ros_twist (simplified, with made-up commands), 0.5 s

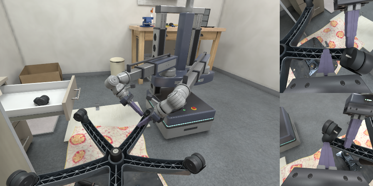R 473 -531 491, 38 60 -71, 85 -53 0, 0. L 548 -559 480, -39 -53 -75, -81 59 1, 0. Camera 1096 -730 956, -85 26 -45, 28 96 2

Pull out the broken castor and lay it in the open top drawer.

right_twist: {linear: {x: -0.003, y: -0.002, z: 0.004}, angular: {x: 0.03, y: -0.03, z: -0.14}}
right_gripper: {position: 0.040}
left_twist: {linear: {x: 0.002, y: 0.002, z: 0.021}, angular: {x: -0.13, y: 0.08, z: 0.00}}
left_gripper: {position: 0.000}
